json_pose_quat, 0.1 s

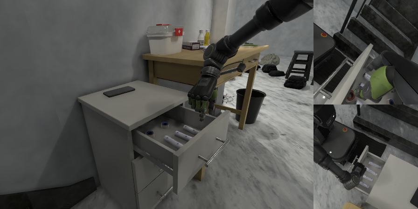R 443 -214 611, -12 0 -99, 0 100 0, 29, tips 16 20 114, 17 81 113, 7 50 70, -12 46 63, -26 43 58. Camera 217 262 876, 64 -66 -41, -73 -69 -3
{"arm": {"position": [0.443, -0.214, 0.611], "rotation": [0.060, -0.001, -0.998, 0.001], "gripper": 0.029, "thumb": [0.016, 0.020, 0.114], "index": [0.017, 0.081, 0.113], "middle": [0.007, 0.050, 0.070], "ring": [-0.012, 0.046, 0.063], "little": [-0.026, 0.043, 0.058]}}

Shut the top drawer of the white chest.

{"arm": {"position": [0.391, -0.214, 0.611], "rotation": [-0.012, 0.000, -1.000, 0.000], "thumb": [0.017, 0.020, 0.114], "middle": [0.007, 0.050, 0.071]}}
